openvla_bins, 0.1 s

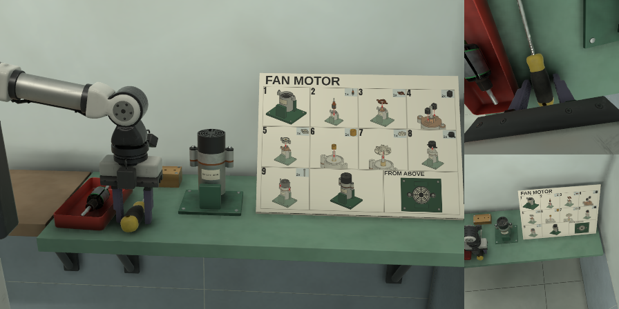R -194 122 999, -1 94 33, 100 3 -6, 46. Camera 472, 0 -94 -34

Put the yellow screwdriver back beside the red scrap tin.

128 127 128 128 128 128 106
